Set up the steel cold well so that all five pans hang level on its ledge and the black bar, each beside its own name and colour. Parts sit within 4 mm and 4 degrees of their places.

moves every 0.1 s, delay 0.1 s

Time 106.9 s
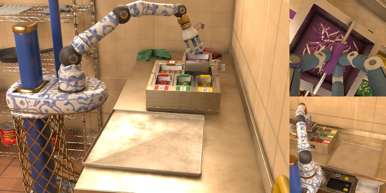C524 R576648747542591494490498400008t500481645i506505643m492504643e472589724

R506525499
R506529499
R504524499
R502517499
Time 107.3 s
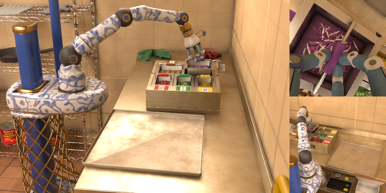C524 R579660746541591495492498400008t500481645i506505643m492504643e475593724

R500512500
R499509500
R499503500
R499499500
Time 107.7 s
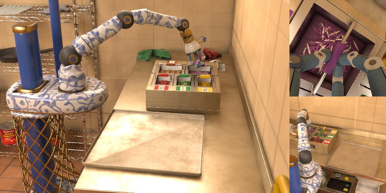C524 R579667746541591495492498400008t500481645i506505643m492504643e476595725

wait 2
R500500500t500512494i498495498m502495498
Rt500501500i499500500m501500500
Rt500499500i501500500m499500500
Rt500498500i502500500m498500500
Ri503500500m497500500
Rt500498499i503501500m497501500
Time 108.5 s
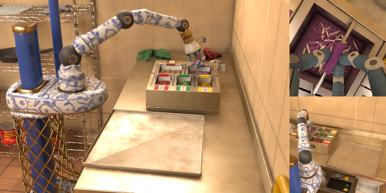C524 R579667746541591495492498400012t500478646i507507643m492506643e477596725

Rt500491500i515507502m486507502
Rt500486501i523511503m480510503
Rt500490501i518509503m484509503
Rt500497501i510505502
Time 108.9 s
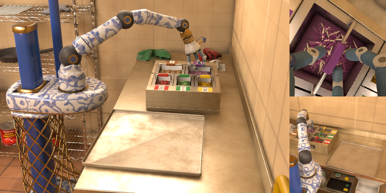C524 R579667746541591495492498400041t500468646i523514645m477513645e477596725

Rt500501500
hold
hold
hold
R499489500
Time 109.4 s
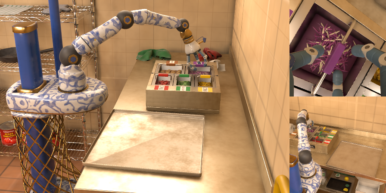C524 R579667746541591495492498400050t500467647i528517646m472516646e477596725

R498479498
R491474491500499500500
R483476483500497501500
R473483474500494502500
